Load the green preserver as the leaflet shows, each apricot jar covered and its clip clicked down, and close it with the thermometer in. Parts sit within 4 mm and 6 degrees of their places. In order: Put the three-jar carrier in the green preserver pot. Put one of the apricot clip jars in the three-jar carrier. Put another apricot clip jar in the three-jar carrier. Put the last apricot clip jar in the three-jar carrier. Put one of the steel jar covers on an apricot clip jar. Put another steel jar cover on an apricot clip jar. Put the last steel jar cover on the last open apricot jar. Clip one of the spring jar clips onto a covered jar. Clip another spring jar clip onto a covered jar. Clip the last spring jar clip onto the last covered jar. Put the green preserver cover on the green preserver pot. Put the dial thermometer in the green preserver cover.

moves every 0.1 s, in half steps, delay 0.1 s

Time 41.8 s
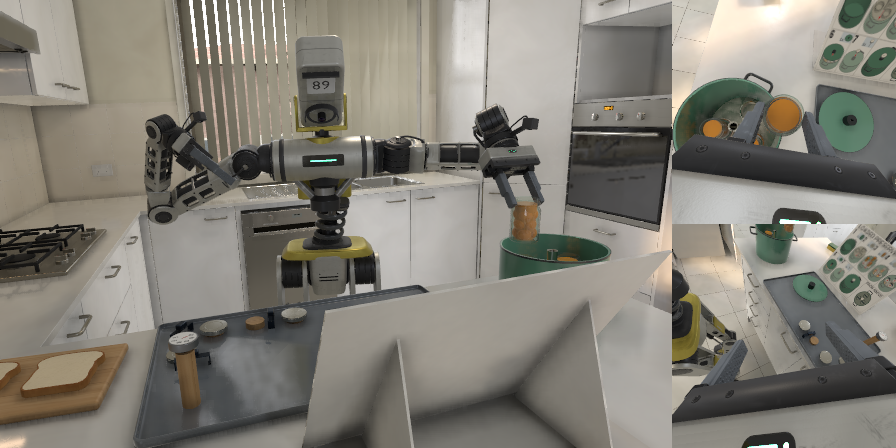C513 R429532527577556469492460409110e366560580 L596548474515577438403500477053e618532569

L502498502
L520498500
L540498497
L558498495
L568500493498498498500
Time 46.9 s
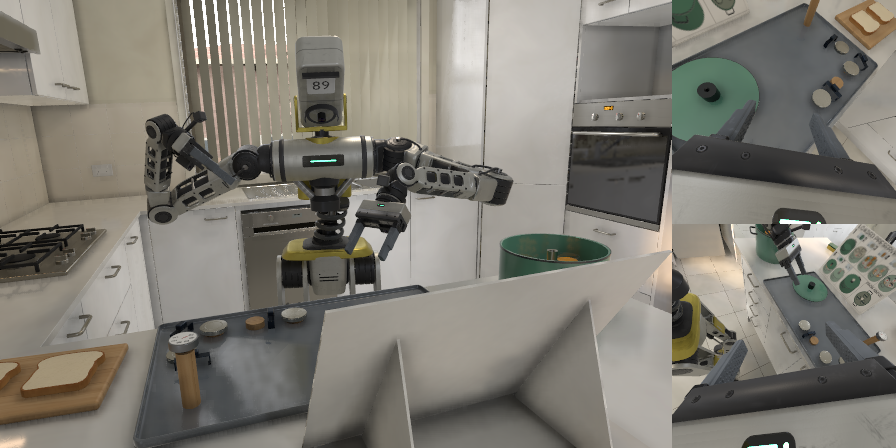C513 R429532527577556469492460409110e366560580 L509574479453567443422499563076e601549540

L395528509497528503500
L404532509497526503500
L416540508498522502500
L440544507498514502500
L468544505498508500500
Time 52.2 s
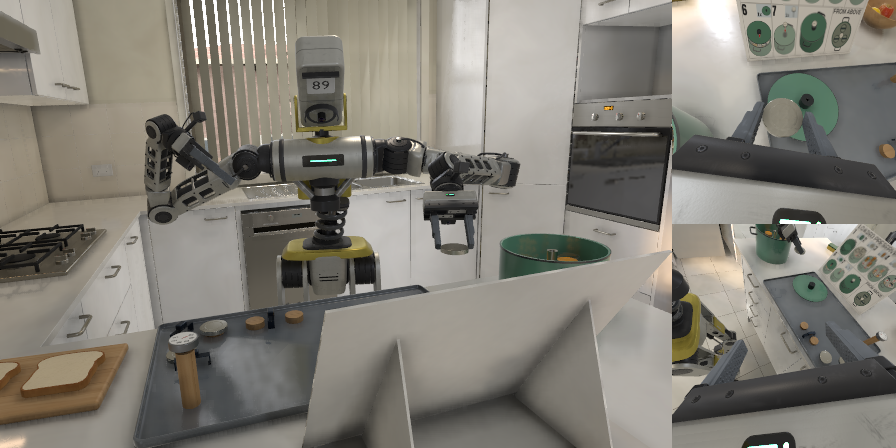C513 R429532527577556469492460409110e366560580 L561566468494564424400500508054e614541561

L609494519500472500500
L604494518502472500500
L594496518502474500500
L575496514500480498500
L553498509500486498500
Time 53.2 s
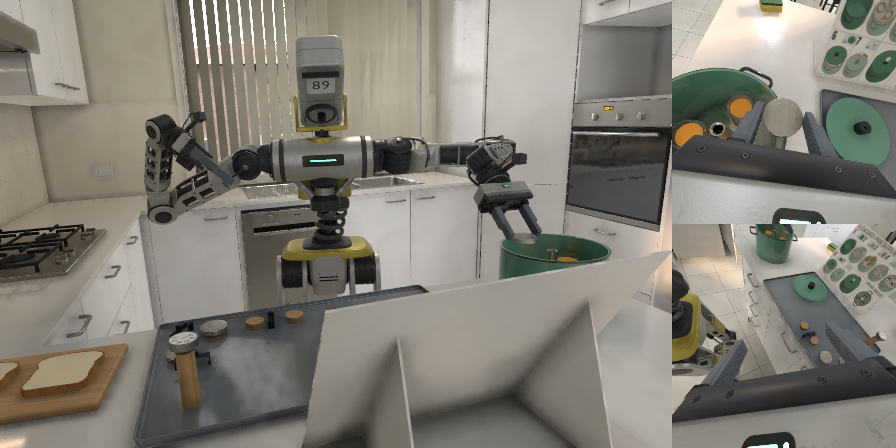C513 R429532527577556469492460409110e366560580 L596564474518565426403500476054e619531579

L540500495
L556500496
L564502494
L568506493
L564514494500500498500
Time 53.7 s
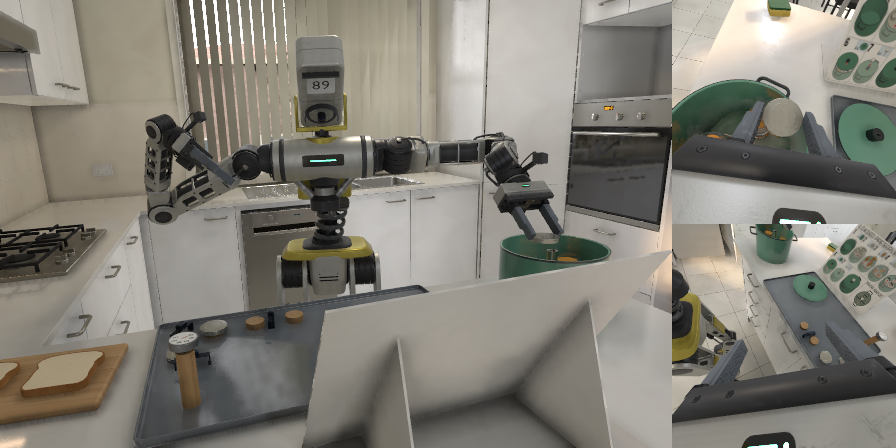C513 R429532527577556469492460409110e366560580 L608564473518565426403500476054e619528583

L546532496
L524550499
L510560498
L502556500
L500546500
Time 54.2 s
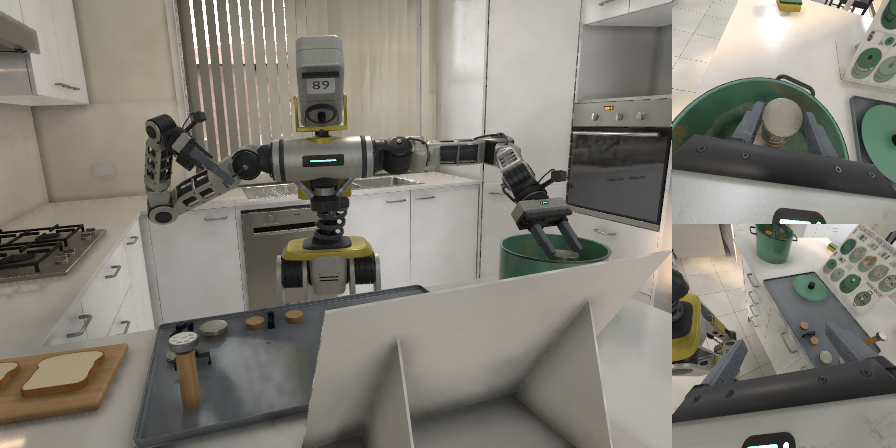C513 R429532527577556469492460409110e366560580 L617576472519564426403501476054e619528583

L500532502
L498516500
hold
L500502500
hold
L500502500500500500515
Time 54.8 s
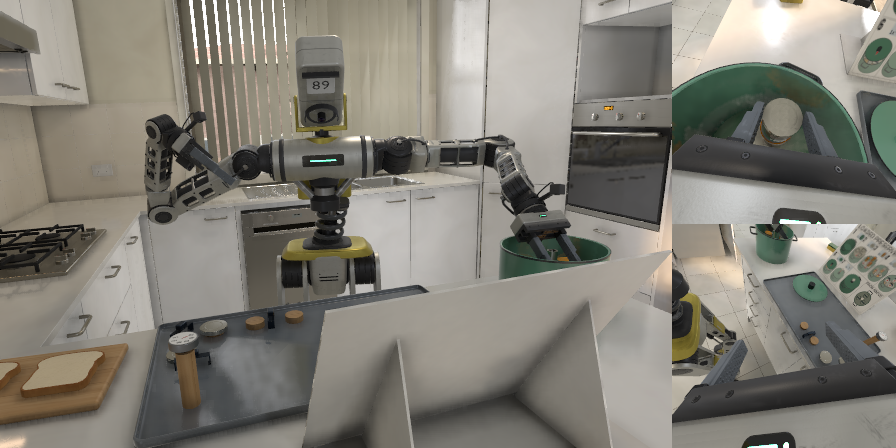C513 R429532527577556469492460409110e366560580 L617581472519564425403500476054e619530582

hold
hold
hold
L500496500
L500478500
L501458504500498502500
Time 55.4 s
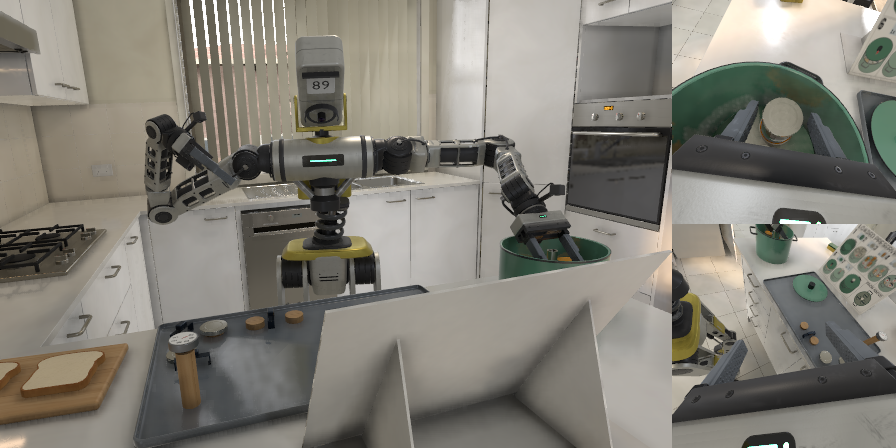C513 R429532527577556469492460409110e366560580 L617581472519564426403501476069e619530582

L503448516503486503500
L505450530507474505500
L504464536508468507500
L505478540508464507500
L505488542510464506500
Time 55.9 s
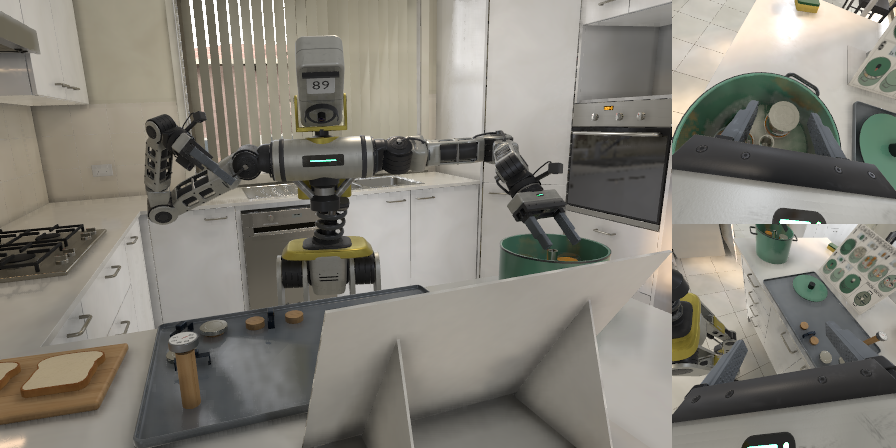C513 R429532527577556469492460409110e366560580 L617570477527568432408498461069e619527585

L505492540510464506500
L503496540508464508500
L501496543508464508500
L503494542508462508500
L501494543508464507500
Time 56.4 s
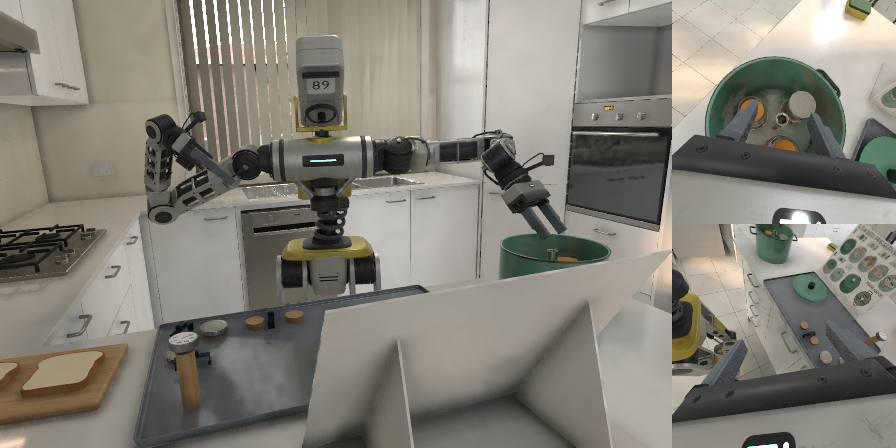C513 R429532527577556469492460409110e366560580 L618568489543575449426496433069e619527585

L501494543508464507500
L501494543508464508506
L501494543506464511500
L501494543504464509500
L499494543504464509500
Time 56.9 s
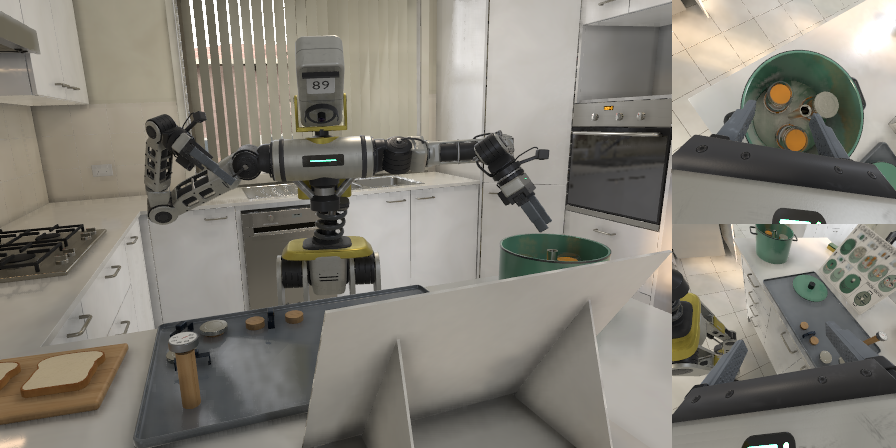C513 R429532527577556469492460409110e366560580 L619566500550581470453497412075e619528583

L499494541505462511500
L499494541505462511500
L499494541504464509500
L497494544502464510500
L497494544501464512500
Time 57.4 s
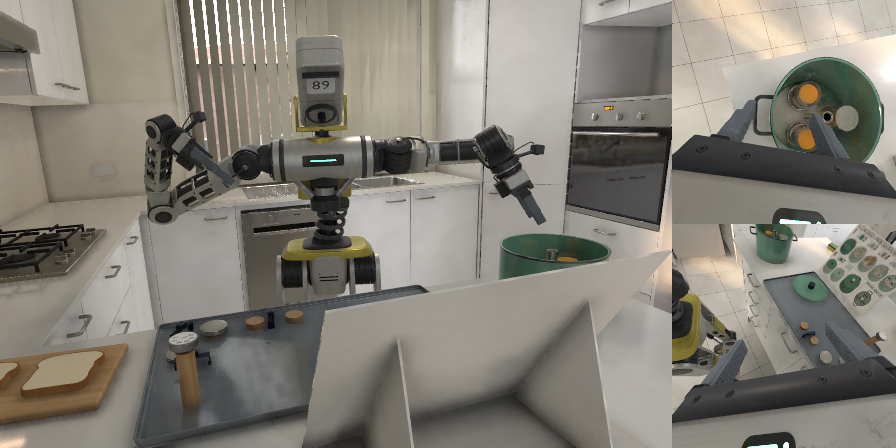C513 R429532527577556469492460409110e366560580 L618564511550586490485497401075e619527583

L497494542501464512500
L496494540501464512500
L496494540500464510500e501496514
L497492542500464510500e501498516
L496494538500466510500
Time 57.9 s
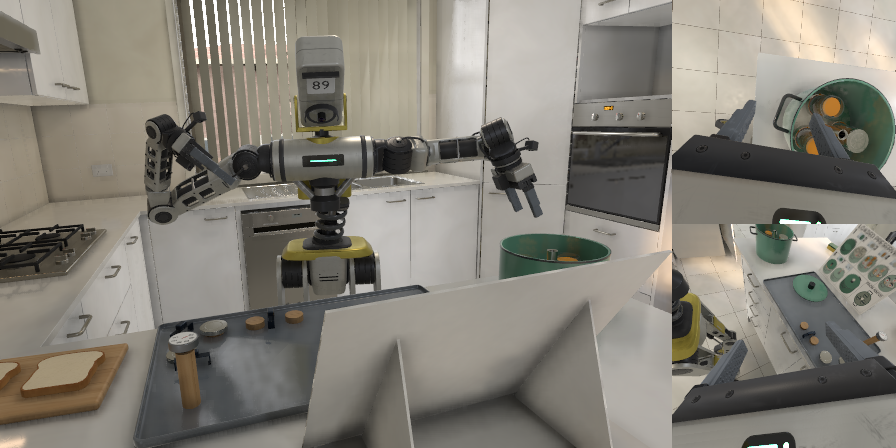C513 R429532527577556469492460409110e366560580 L617563523541591505519497402075e619525587

L497494533500468510500
L498496527502476508500
L498496521501482506500
hold
hold
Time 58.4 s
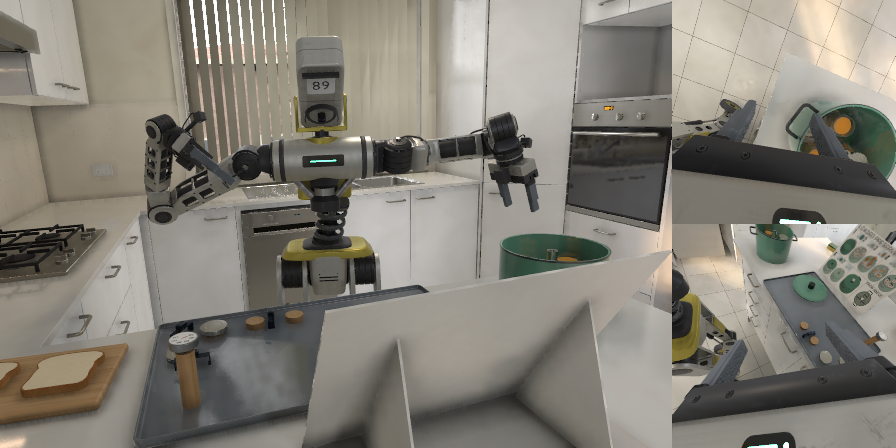C513 R429532527577556469492460409110e366560580 L617561531531594515543500410075e619524591

L500500500500500500500
hold
hold
B499500494
B496500484
B494500472
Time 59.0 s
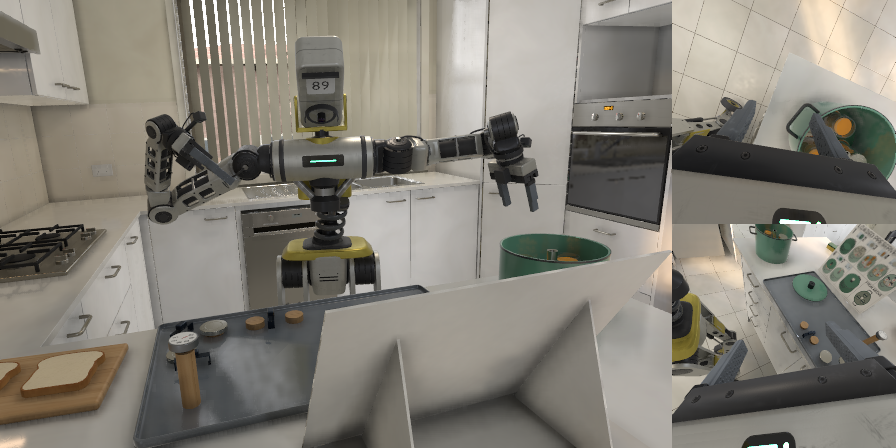C513 R428532528577556468491460409110e366560581 L616561530531594515543500410075e619524591

R498500502 L498500500 B491500461
B489501451
L498500498 B487501442
B486501435
L500500498 B484501428
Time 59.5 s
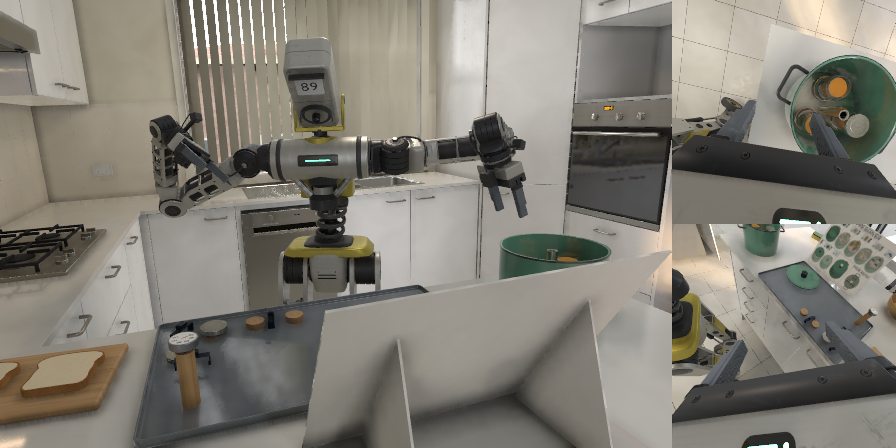C513 R418532545570556456476460411110e365560605 L603561515533594509527500404075e617524575

R498500502 B483501424
L500500500 B482501421
B482501420
B483501421
B484501424
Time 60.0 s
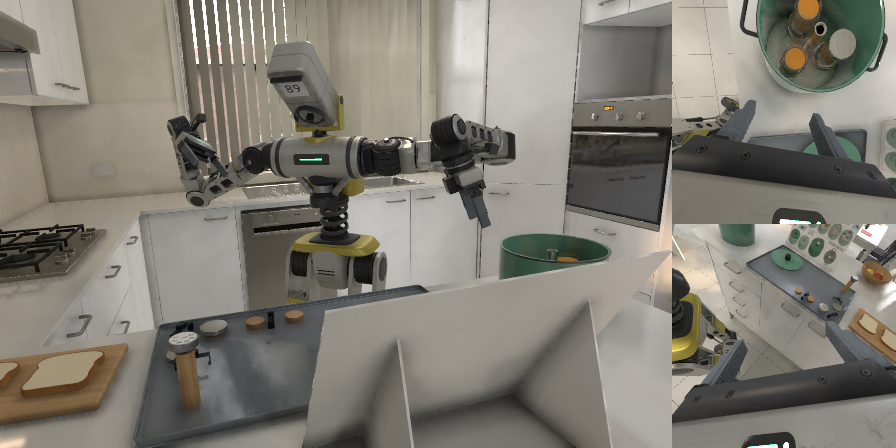C513 R407532577555556438451460422110e374561648 L576561494534594500499500400075e607524549

B484501428
B485501434
B487501442
R500500498 L502500500 B489501451
B491501461
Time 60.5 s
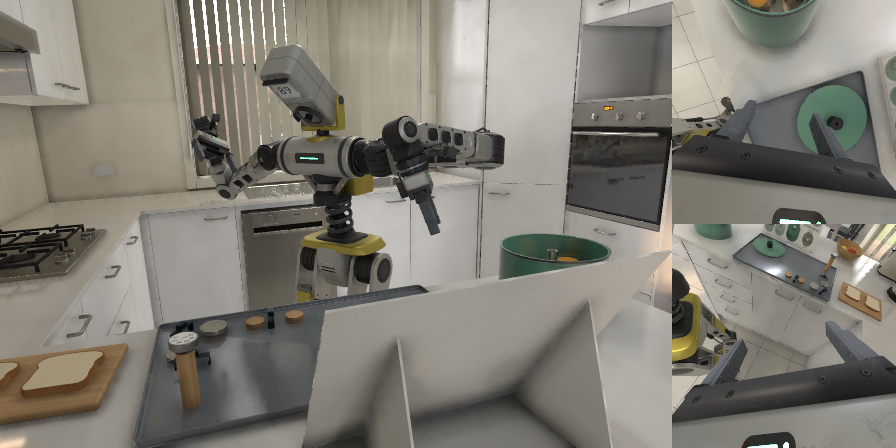C513 R406532605538556426434460436110e392561684 L550561484533594491474500403075e592524528

R500500498 B494500471
B497500483
R499500496 L502500500 B500500492
B505500491
B512500481
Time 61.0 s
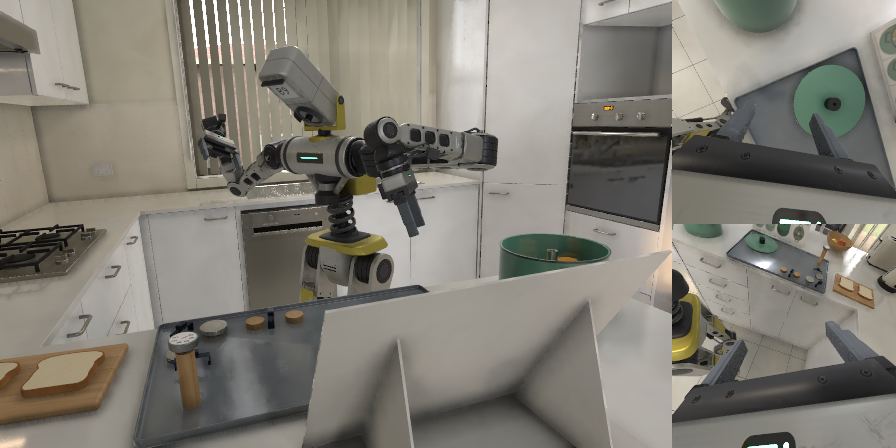C513 R407532613532556423429460442110e401560695 L541561481532594489467500406075e585524522

R498502500 L496502499 B520499467
B528499455
L496500499 B535498444
B540498436
R498500500 B543497429
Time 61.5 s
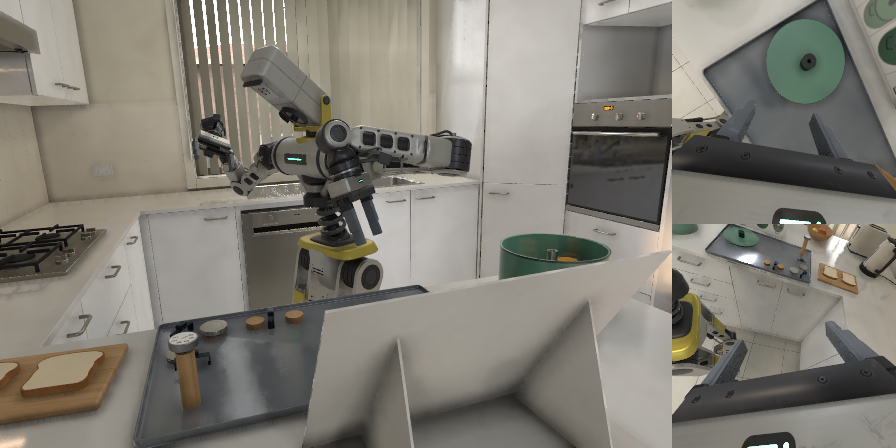C513 R397532617520556419421460453110e403560699 L510561467530594484453500412075e564524503

L498500500 B546497425
R500500502 B548496422
L498500500 B548496422
B546497424
B543497429
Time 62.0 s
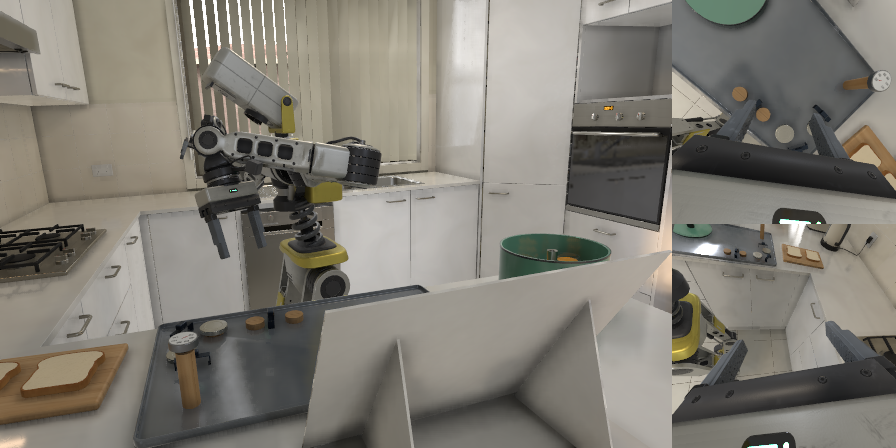C513 R381532630497556417411460477110e410561707 L447561454525594476430500428075e510524474

B540497435
B535498443
B529499453
L504500499 B521499465
R502500500 B513500477
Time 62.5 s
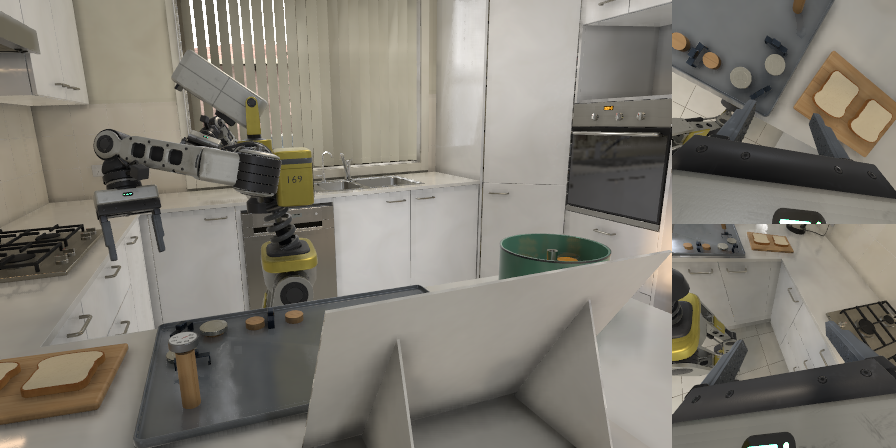C513 R372532642479556420408460496110e417561711 L399561457519594471417500445075e461524462

B506500490
R502500498 L506500499
hold
hold
hold
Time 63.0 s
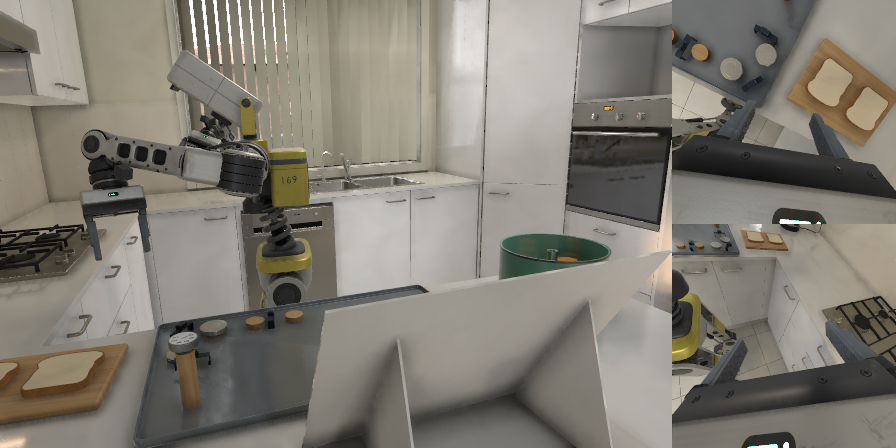C513 R371532644477556420408460499110e418560712 L394561457518594471415500447075e453524461

hold
L513512493500494500500
L529528483500490500500
L545544474500484500500
L554554466500480500500
L561562462500476500500
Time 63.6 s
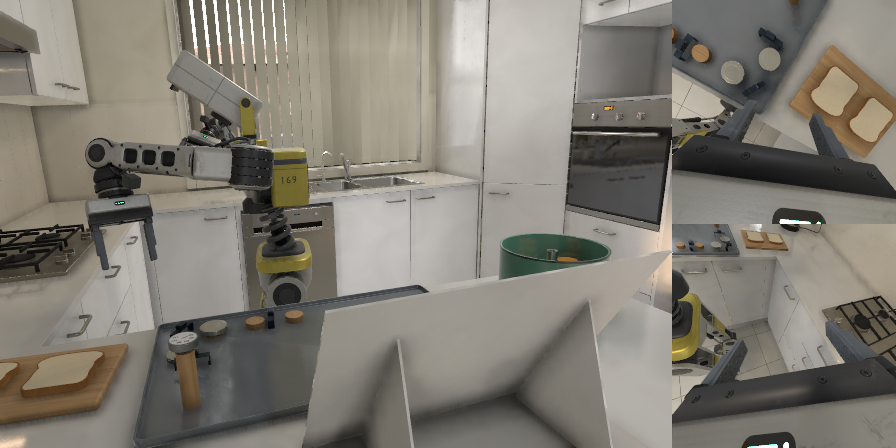C513 R371532644477556420408460499110e418560712 L399567454520594472419500441075e460520463

L565564461500474500500
L563562462500474500500
L556558465500478500500
L545546474500482500500
L533532482500488502500
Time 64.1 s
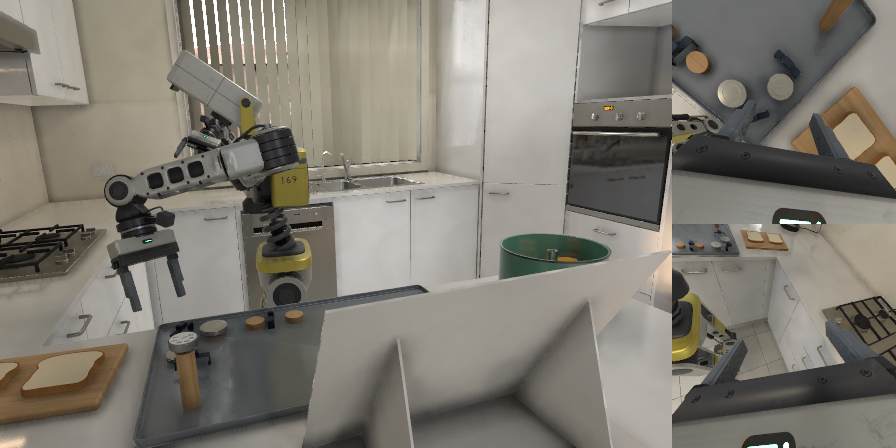C513 R371532644477556420408460499110e418560712 L415583444526594477434500425075e470514468

L518516490
L505504497500498500500
hold
hold
L503516497e500508498
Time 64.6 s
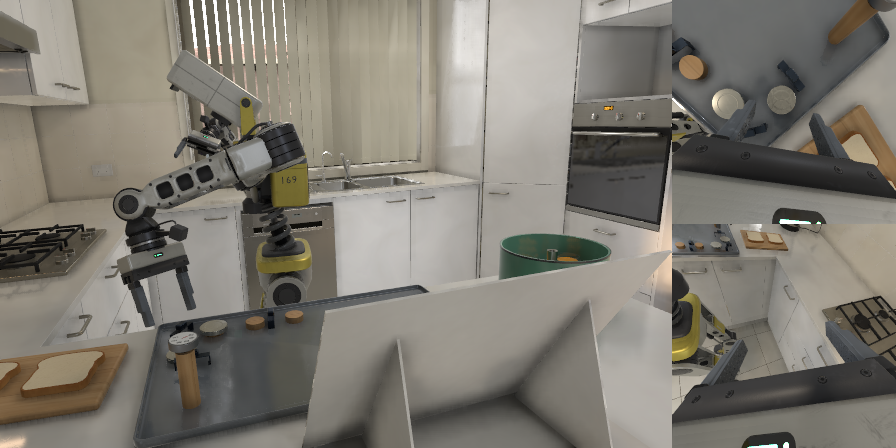C513 R371532644477556420408460499110e418560712 L420587442527594479439500421075e472513469

L507534496e497510497
L511544494
L513548493
L512548491
L511546494
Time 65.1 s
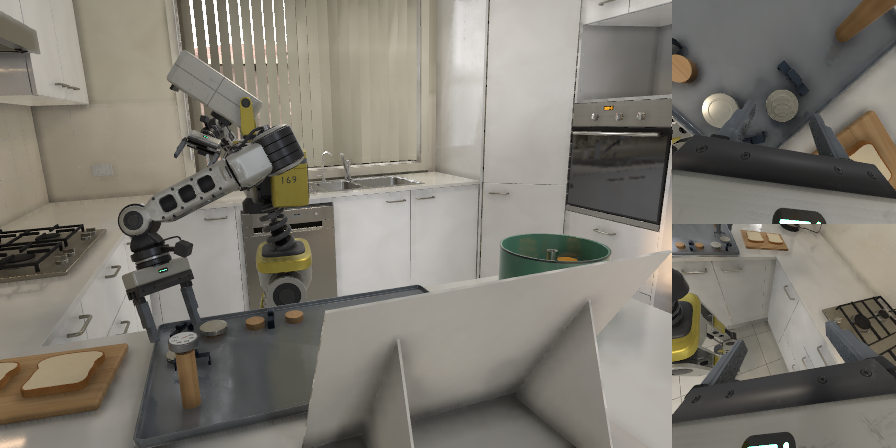C513 R371532644477556420408460499110e418560712 L422596441527594479438500421075e471514468

L509540494
L507532494
L503518497
hold
hold
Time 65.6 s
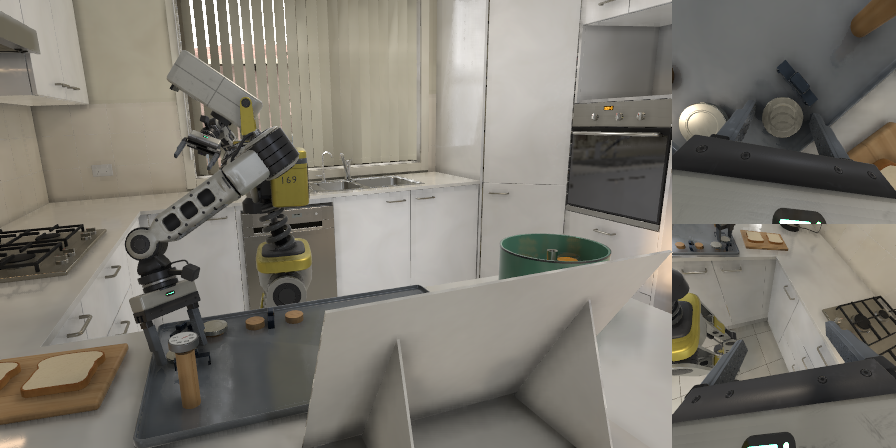C513 R371532644477556420408460499110e418560712 L424605439527594479438500421075e468515467

L500500500498500500460
L500500500500500500460
L500500500500500500460
L500500500500500500490
L500500500500500500490
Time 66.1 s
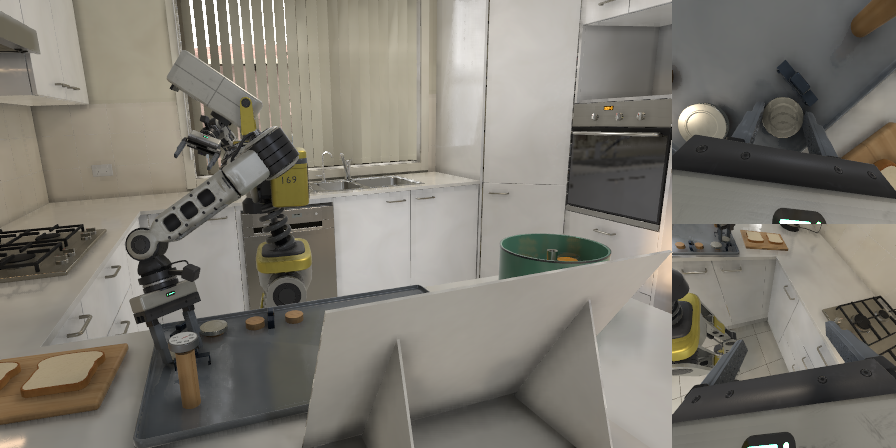C513 R371532644477556420408460499110e418560712 L424605439527594479438500421054e468515467

L500500500500500500490
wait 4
L500480500
L500456498500502500500
L494436489500512500500
L489430478500522498500e521494512
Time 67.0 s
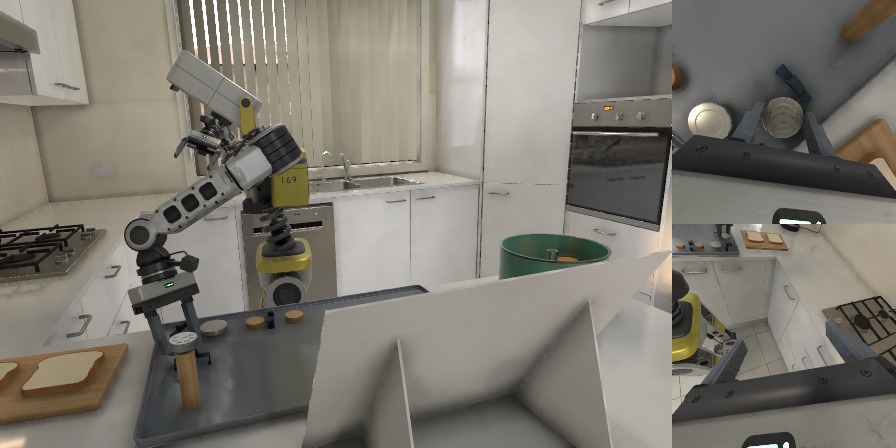C513 R371532644477556420408460499110e418560712 L424599439526594478437500422054e470514468

L483438469500530498500
L480450465500534500500
L480458464500536500500
L480460464500536500500
L478460464500536500500
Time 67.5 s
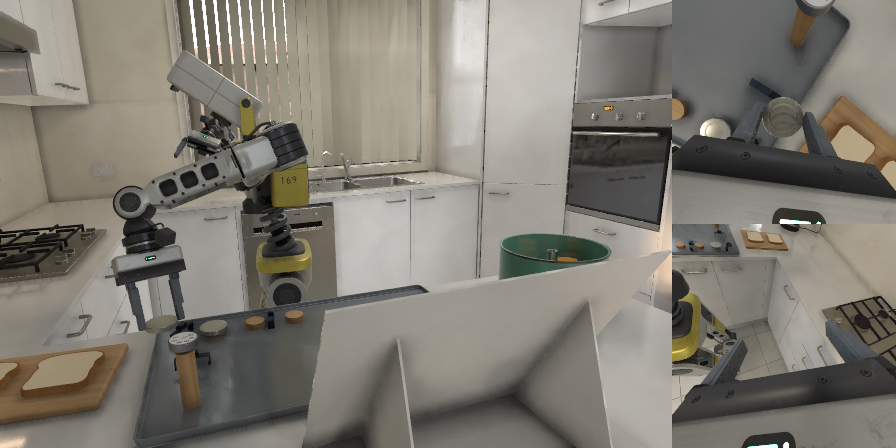C513 R371532644477556420408460499110e418560712 L419585430519594472417500444054e473513470

L478462464498536500500
L478462466498538500500
L478462466500538500500
L478462466500536500500
L478464466500536500500
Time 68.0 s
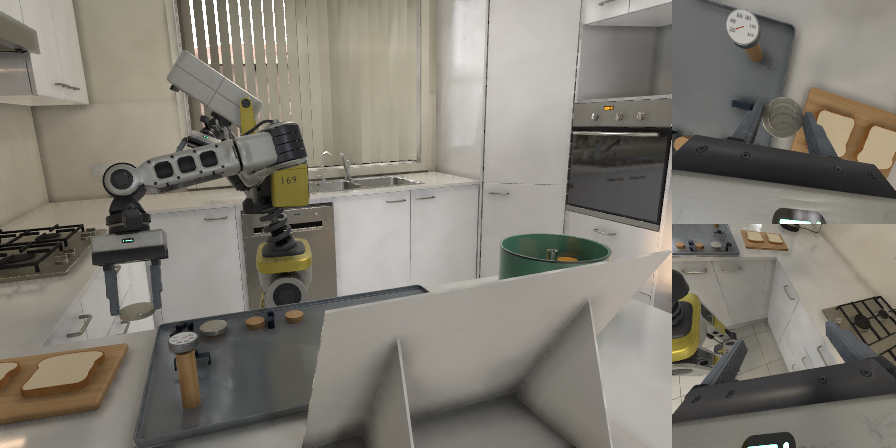C513 R371532644477556420408460499110e418560712 L413574421509594467403500475054e473512470

L481464467500534500500
L481468471500532500500
L485474477500526500500e495510495
L490482484498518500500e495508495
L494490491e500506498
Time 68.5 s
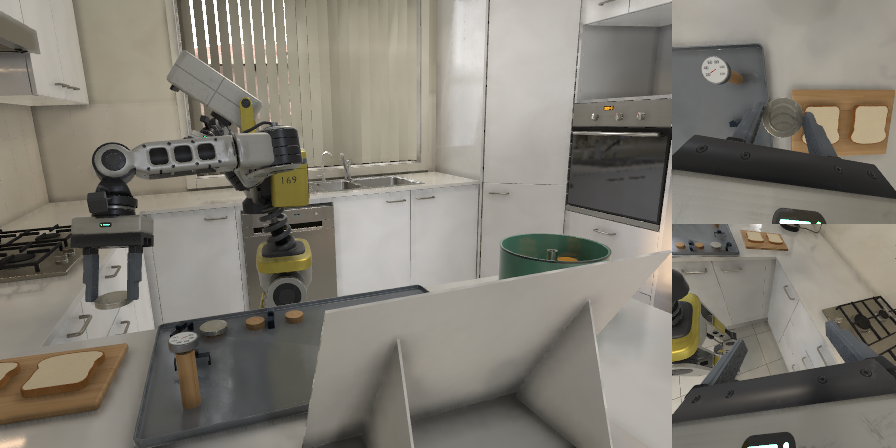C513 R371532644477556420408460499110e418560712 L408566413499594466400500502054e471514469

hold
L500500500500500500500
hold
hold
B500500505
B500500512
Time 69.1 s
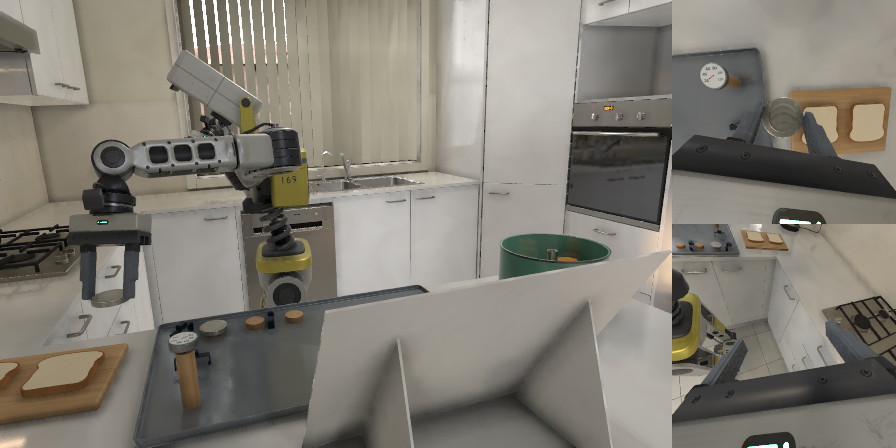C513 R371532644477556420408460499110e418560712 L408565413498594465400500505054e471515468

B500500521
L502500500 B500500529
B500500537
R500500498 L502500500 B500500545
L502500500 B500500553
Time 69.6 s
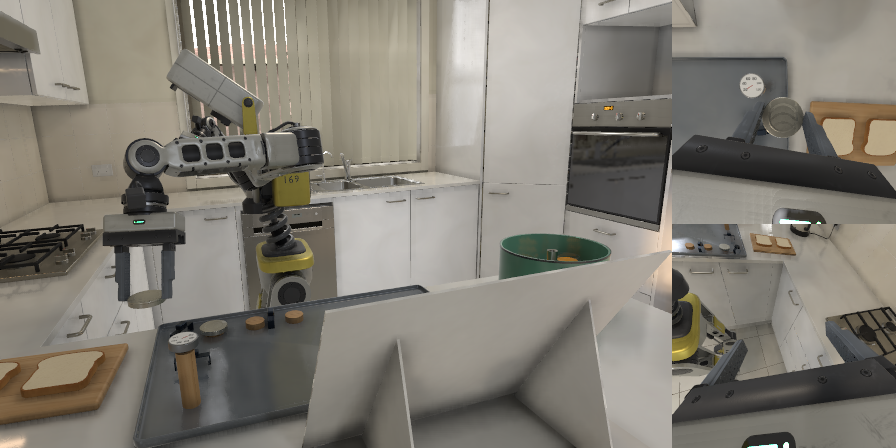C513 R366532636485556418409460490110e408560709 L427565410502594465400500494054e482515471

B500500559
L502500500 B500500565
B500500570
B500500575
B500500578
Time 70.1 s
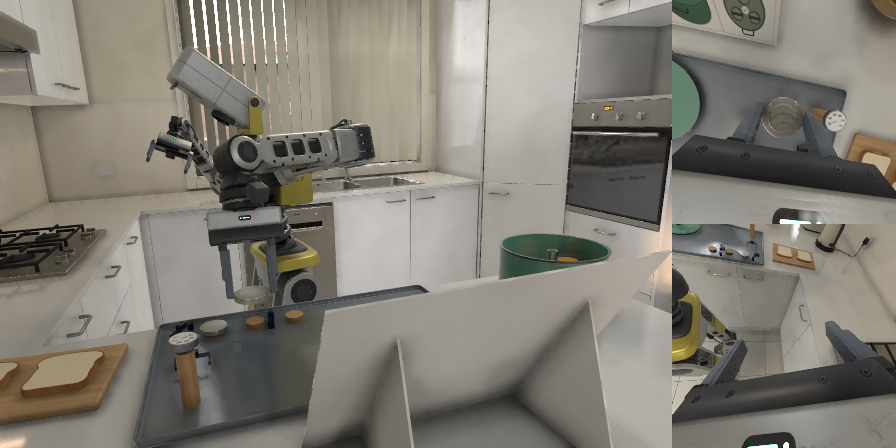C513 R358532616505556417414460468110e383560698 L470565411510594467404500471054e508514483

B500500581
B500500583
L502500500 B500500584
R500500498 B500500584
B500500583
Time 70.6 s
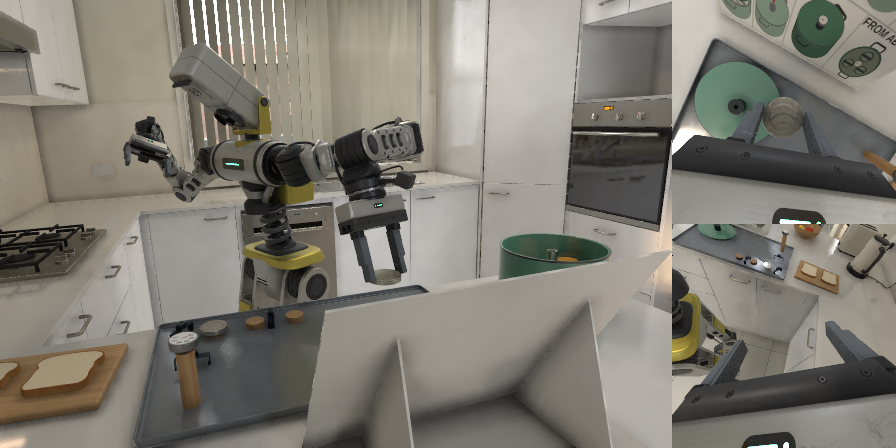C513 R354532589530556422427460444110e353560675 L523565427520594471417500444054e537514506

R500500500 B500500581
B500500579
B500500575
L498500500 B500500571
B500500566
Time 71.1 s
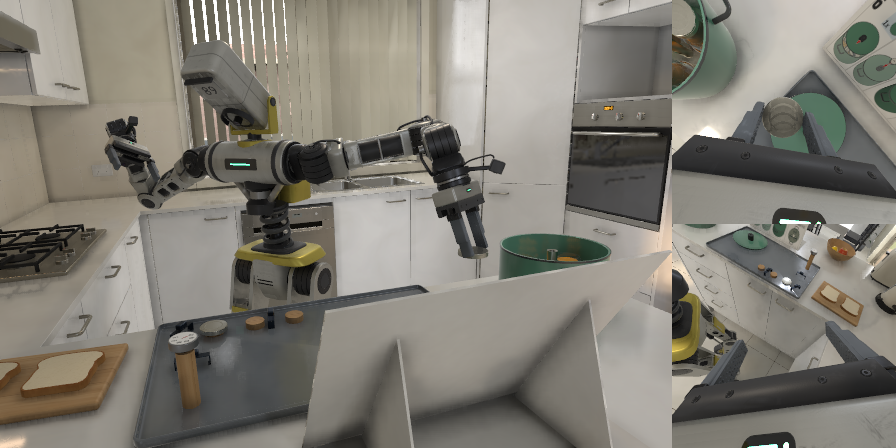C513 R359532562551556434447460425110e333560644 L568565457527594478437500422054e558514538

B500500560
B500500553
B500500546
R498500502 L500500498 B500500539
B500500530
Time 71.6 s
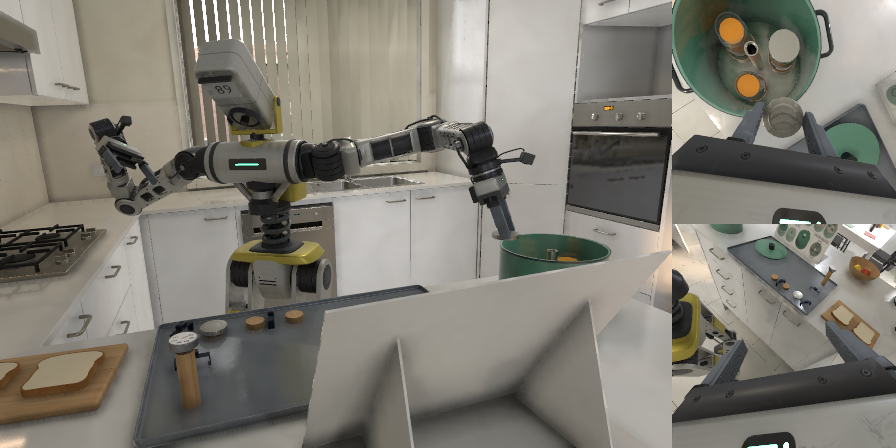C513 R366532546563556446463460416110e324560619 L592565484531594484454500411054e567514563

L498500498 B500500522
B500500513
R498500500 L498498498
hold
L500500498
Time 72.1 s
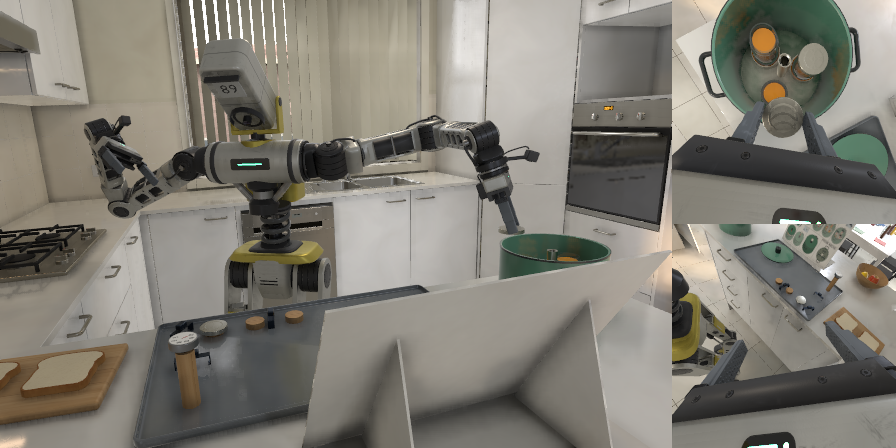C513 R369532542566556449468460414110e322560610 L597565492532594486459500409054e568515571

hold
hold
L504500501
L521500504
L539506508
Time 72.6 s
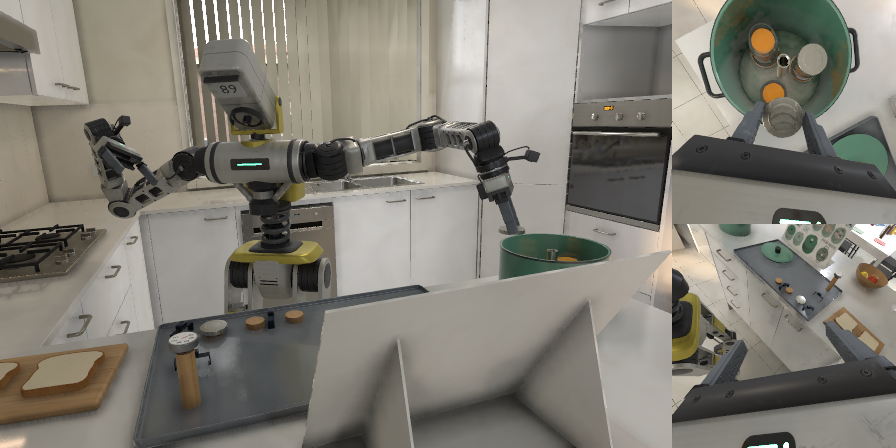C513 R369532542566556449468460414110e323560611 L598565492532594486459500409054e568515571

L543526509
L534548507
L519560502500500500500
L506562501
L500552500
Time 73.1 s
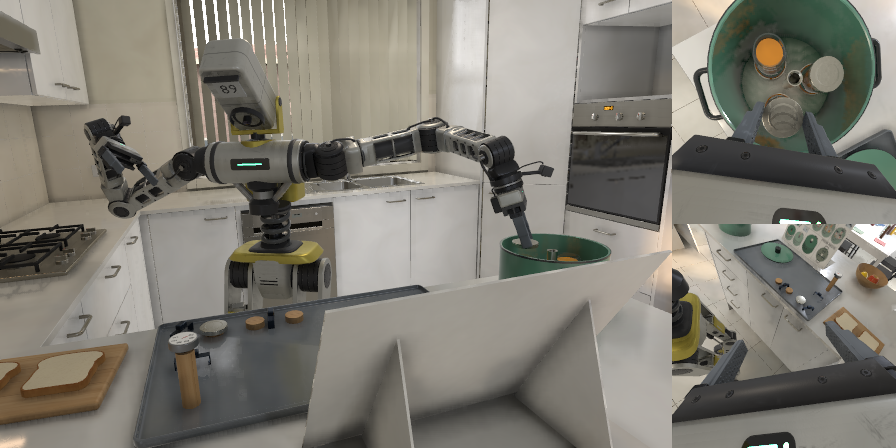C513 R369532542566556449468460414110e323560611 L606576494531594486459500409054e569515570

L498536500
L498518500
hold
L500500500
hold
L500500500500500500516
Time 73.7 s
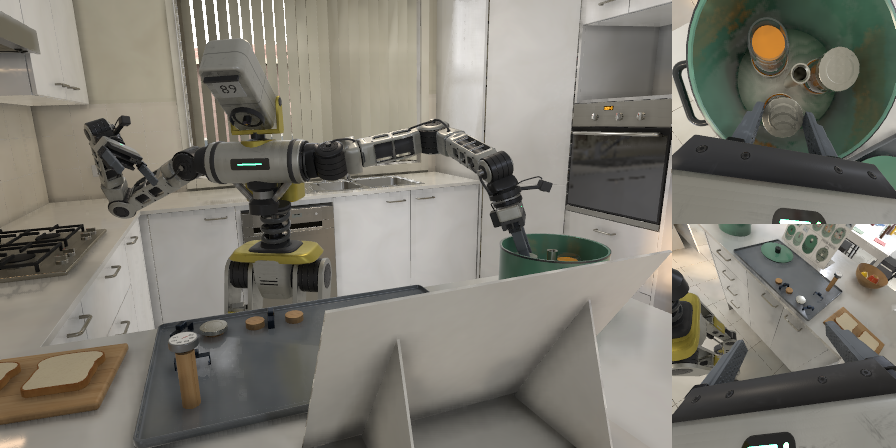C513 R369532542566556449468460414110e323560611 L606582494532594486459500409054e569516569

hold
hold
hold
L500496500
L500478500
L498458498
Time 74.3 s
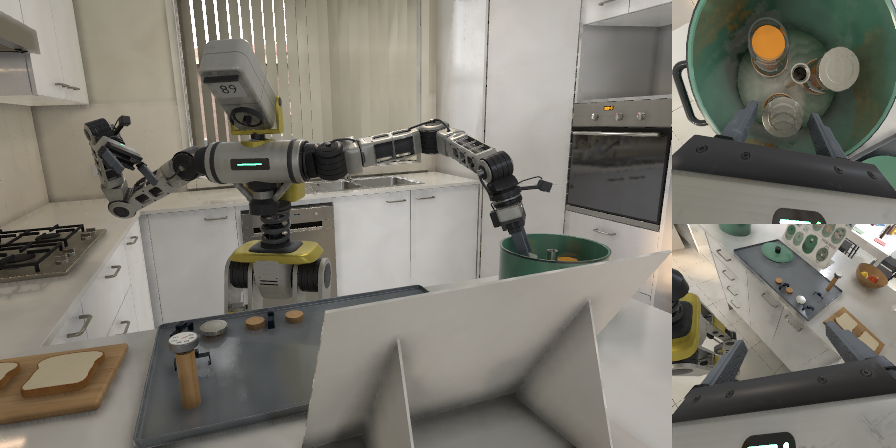C513 R369532542566556449468460414110e323560611 L606582494532594486459500409070e569516569

L487434495500504500500e499500513
L471422488500510500500
L446434477498520498500
L421460466497528497500
L405488459497534497500
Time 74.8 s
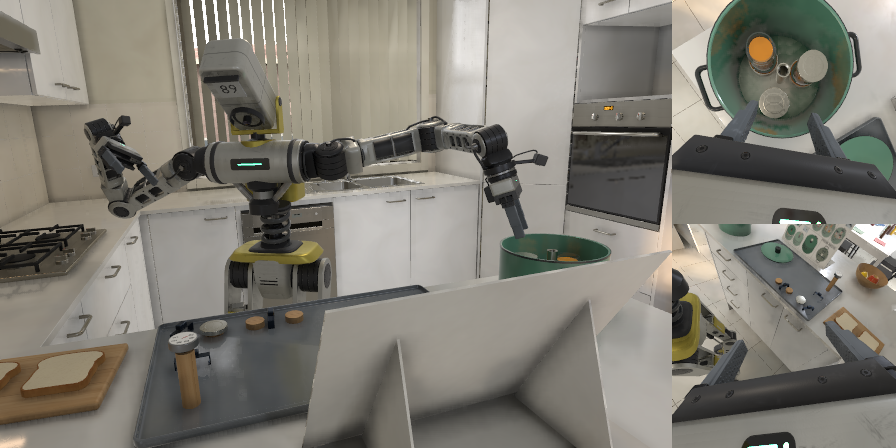C513 R369532542566556449468460414110e323560611 L600566491531594483453499412070e569515571

L400508456498536498500
L398518457496536499500
L398518457495536497500
L398518457495536497500
L397520459496536499500e502520463
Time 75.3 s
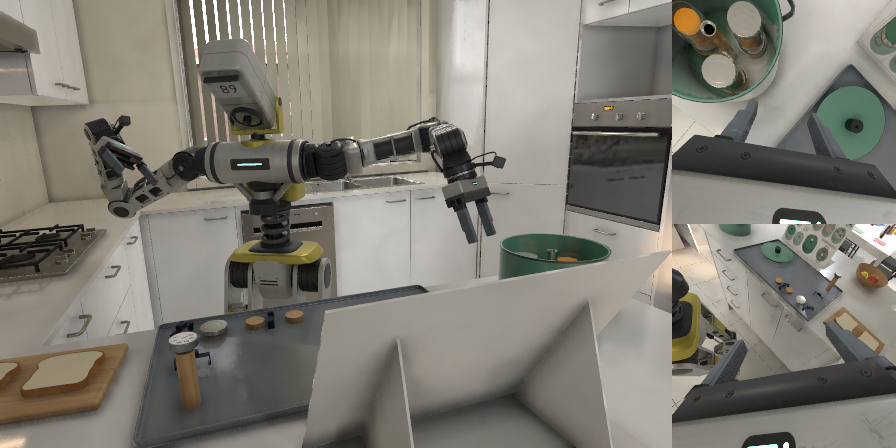C513 R369532542566556449468460414110e323560610 L574567480526592470427499432070e569516568

L397520461496536499500e504528460
L396518464496536499500
L395518468496536499500
L392520475496536499506
L392518477496538499500
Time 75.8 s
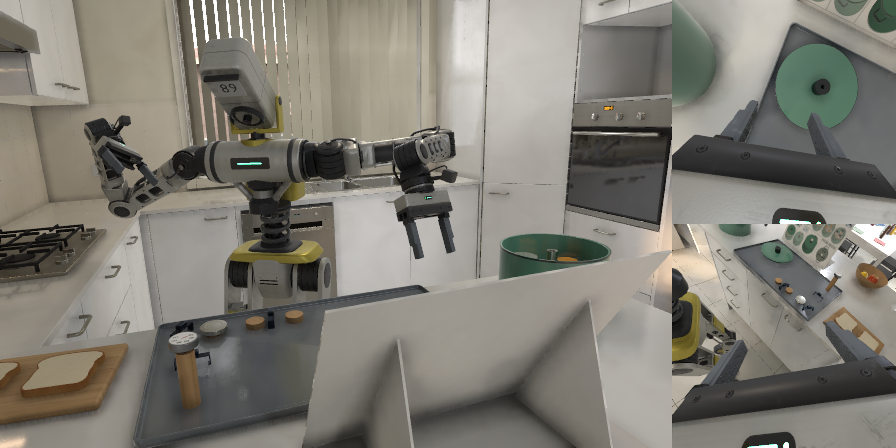C513 R369532542566556449468460414110e323560611 L546572470516590460409498459070e569522556

L391518481496538499500
L390518483496536499500
L389518488496536499500
L390518494494536501500
L391518497494536501500
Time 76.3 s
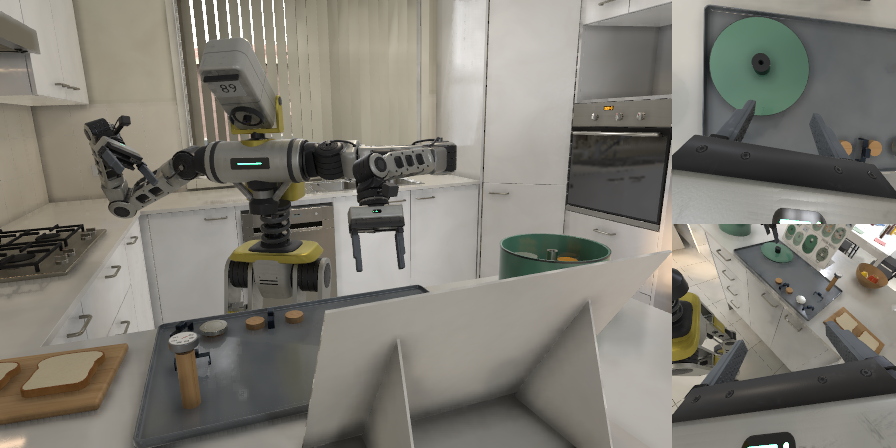C513 R369532542566556449468460414110e323560611 L517577465503588453400499492076e566529542

L389518500494536501500
L388518502496536501500
L387518508496536501500
L388516510494536501500
L390516512495536503500
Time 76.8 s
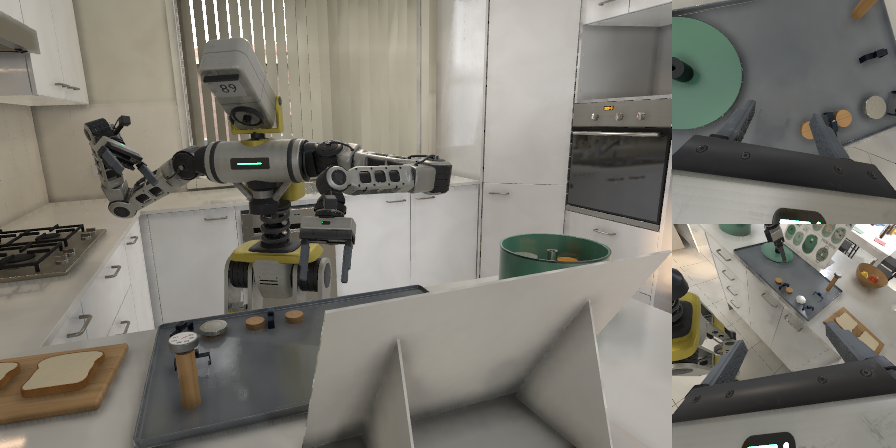C513 R369532542566556449468460414110e323560611 L487582465486586451403499526076e558539526

L390518512497536503500
L390518512497536503500
L390516512494536501500e442528449
L394516513494534501500
L404514511497530503500
